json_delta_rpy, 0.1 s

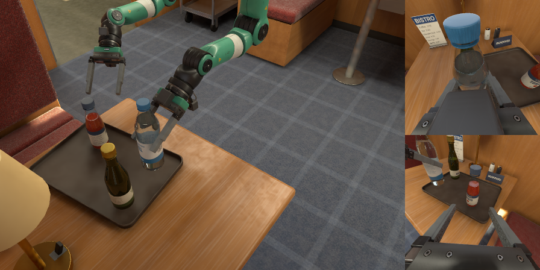R 372 -81 118, 71 49 -51, 57 -82 0, 80. L 454 183 127, 84 -2 -54, -3 -100 0, 57. Base. Camera 817 662 704, -56 -46 -69, -62 78 -1

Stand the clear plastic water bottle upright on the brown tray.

{"left": {"position": {"x": -0.3, "y": -0.6, "z": -0.9}, "grip": 0.65}}
